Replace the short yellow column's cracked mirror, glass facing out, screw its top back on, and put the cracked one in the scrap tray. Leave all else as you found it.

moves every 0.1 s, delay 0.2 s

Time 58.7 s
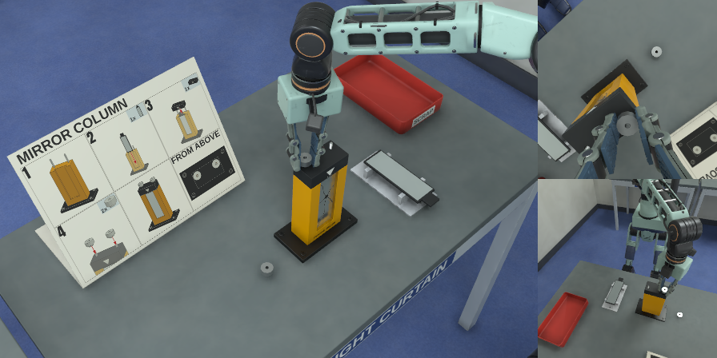C549 R522724453499600500413499451024e607643429

R503504499499494498509
R503504499499512498500
R501503499500532500500
R500503499500547500500
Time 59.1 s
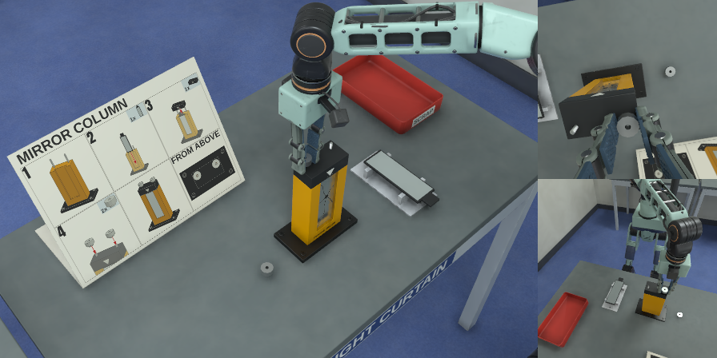C549 R522724453500600500428499431033e607644429

R500503498500553500500
R500503499500554501500
R500503501500555501500
R500503500500555501500e497496495
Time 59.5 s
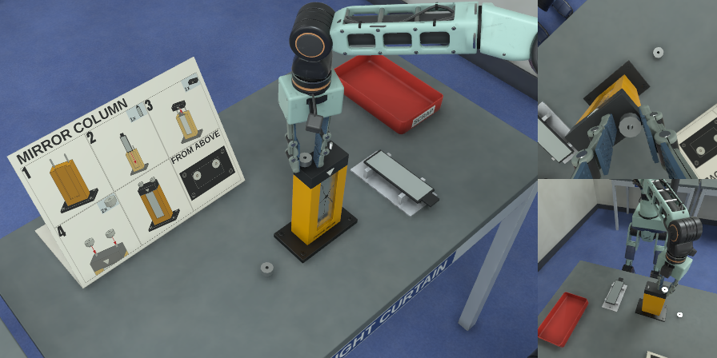C549 R523724452500600500400500491033e606641426

R500503500500554500500
R500503499500554501500
R499503499500554501500
R498503499500555501500
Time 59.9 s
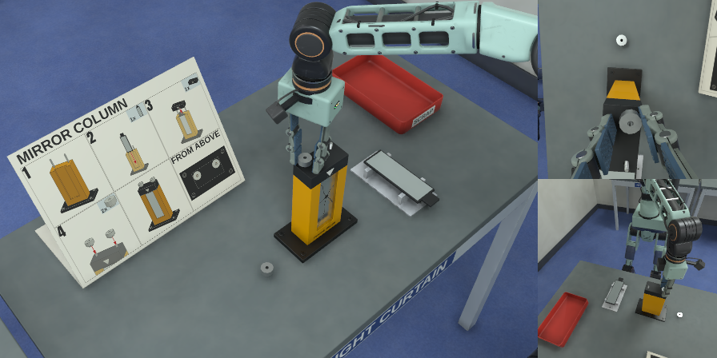C549 R523724453500600500425500566033e604639423

R498503499500554501500
R498503500501555501500
R498503500501555500500
R498503500500554501500
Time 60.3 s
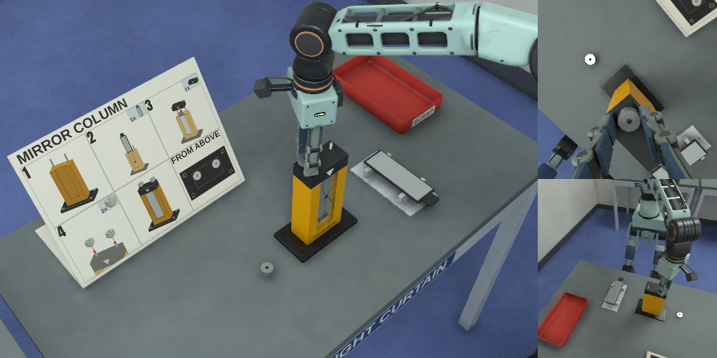C549 R523724452500600500497500600033e603637419

R498502501501554501500
R498502501501555501500
R498502501501555501500
R500502500500554500500
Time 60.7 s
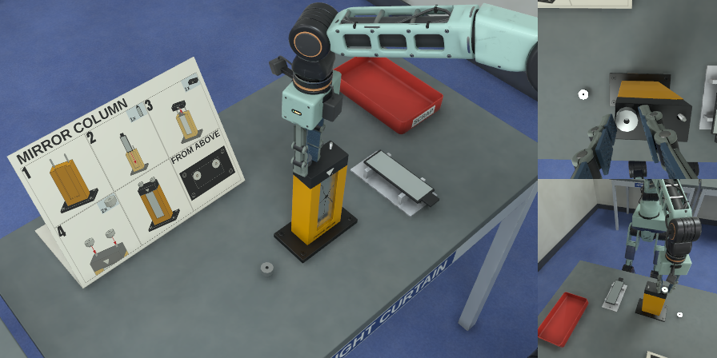C549 R523724452500600500570500571033e601636414

R500502498500554500500
R499502499500554501500e497499494
R500502501500554501500
R499502500500554501500
